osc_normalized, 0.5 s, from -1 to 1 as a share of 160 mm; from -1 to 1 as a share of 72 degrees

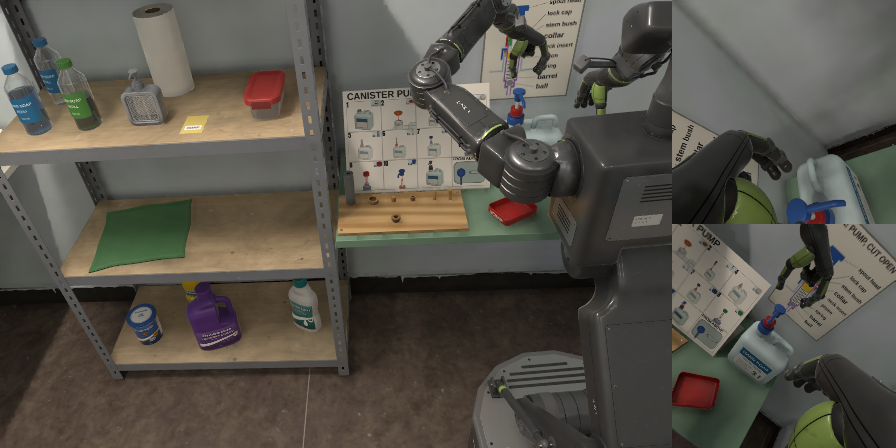R 280 2 1079, 0 0 -100, 100 0 0, 96, tips 15 -12 123, 21 106 124, 4 106 125, -13 107 122, -28 104 102. L 539 66 1073, 0 1 -100, -20 98 1, 51, tips 15 -14 124, 24 -80 125, 6 -80 125, -10 -40 66, -22 -39 60. Base. Camera -793 560 1742, 76 3 -65, -4 -100 -9

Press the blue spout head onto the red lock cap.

[0.003, 0.001, -0.001, 0.000, 0.000, 0.000, -1.00, 0.000, 0.000, 0.000, 0.000, 0.000, 0.000, 0.000, 0.000, 0.000, 0.000, 0.000, 0.000, 0.000, 0.000, 0.000, -0.096, 0.009, 0.060, 0.000, -0.003, 0.084, -0.05, 0.000, 0.000, 0.000, 0.000, 0.000, 0.000, 0.000, 0.000, 0.000, 0.000, 0.000, 0.000, 0.000, 0.000, 0.000, 0.000, 0.000, 0.000]
